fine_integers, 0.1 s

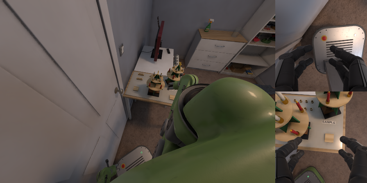R 364 -580 1011, 40 -31 -87, -62 -79 0, 90, tips 19 -53 146, 18 53 147, -18 53 147, -18 -53 146. L 155 173 550, 5 -8 -100, -11 -99 8, 39, tips 18 28 147, 18 -28 147, -18 -28 147, -18 28 147. Base. Head -31 53. Camera 94 -39 1638, 51 -31 -80, -52 -86 0
36438,-58021,101061,27256,-9405,7334,8954,1890,-5277,14642,1842,5277,14672,-1842,5286,14671,-1842,-5251,14632,15452,17303,55001,30572,-1692,784,3947,1841,2759,14687,1842,-2789,14687,-1842,-2788,14687,-1842,2788,14687,0,0,0,-5440,9257

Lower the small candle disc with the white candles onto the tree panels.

done
